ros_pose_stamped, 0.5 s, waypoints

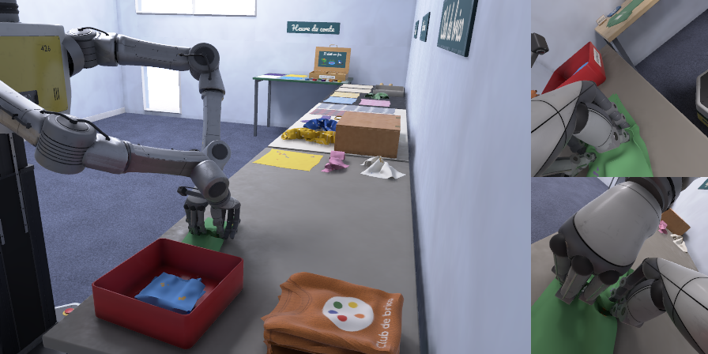R 644 97 17, 0 1 -100, 1 100 1, 0, tips 18 44 134, 29 56 136, 6 48 134, -11 51 132. L 558 93 18, 0 -1 -100, 1 100 -1, 0, tips 17 -40 134, 24 -55 136, 6 -56 136, -12 -51 132. Base. Camera 1108 -932 586, -30 90 -33, 95 32 3
right_pose: {position: {x: 0.6442, y: 0.0972, z: 0.0173}, orientation: {x: -0.005, y: -1.000, z: -0.006, w: 0.001}}
right_gripper: {position: 0.0000}
right_thumb: {thumb_x: 0.0175, thumb_y: 0.0442, thumb_z: 0.1335}
right_index: {index_x: 0.0288, index_y: 0.0559, index_z: 0.1358}
right_middle: {middle_x: 0.0061, middle_y: 0.0483, middle_z: 0.1340}
right_ring: {ring_x: -0.0115, ring_y: 0.0513, ring_z: 0.1317}
left_pose: {position: {x: 0.5578, y: 0.0933, z: 0.0180}, orientation: {x: 0.003, y: 1.000, z: -0.006, w: 0.002}}
left_gripper: {position: 0.0000}
left_thumb: {thumb_x: 0.0167, thumb_y: -0.0395, thumb_z: 0.1343}
left_index: {index_x: 0.0237, index_y: -0.0555, index_z: 0.1359}
left_middle: {middle_x: 0.0055, middle_y: -0.0560, middle_z: 0.1359}
left_ring: {ring_x: -0.0115, ring_y: -0.0514, ring_z: 0.1317}
base: {forward: 0.0000, left: 0.0000, turn_left: 0.000}

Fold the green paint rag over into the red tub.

right_pose: {position: {x: 0.6438, y: 0.0986, z: 0.0126}, orientation: {x: -0.004, y: -1.000, z: -0.004, w: 0.001}}
right_thumb: {thumb_x: 0.0210, thumb_y: 0.0736, thumb_z: 0.1190}
right_index: {index_x: 0.0204, index_y: 0.0374, index_z: 0.1270}
right_middle: {middle_x: 0.0054, middle_y: 0.0412, middle_z: 0.1299}
right_ring: {ring_x: -0.0115, ring_y: 0.0512, ring_z: 0.1317}
left_pose: {position: {x: 0.5584, y: 0.0929, z: 0.0122}, orientation: {x: 0.002, y: 1.000, z: -0.006, w: 0.000}}
left_thumb: {thumb_x: 0.0207, thumb_y: -0.0735, thumb_z: 0.1189}
left_index: {index_x: 0.0205, index_y: -0.0356, index_z: 0.1260}
left_middle: {middle_x: 0.0054, middle_y: -0.0446, middle_z: 0.1300}
left_ring: {ring_x: -0.0115, ring_y: -0.0516, ring_z: 0.1314}
base: {forward: 0.0000, left: 0.0001, turn_left: 0.000}
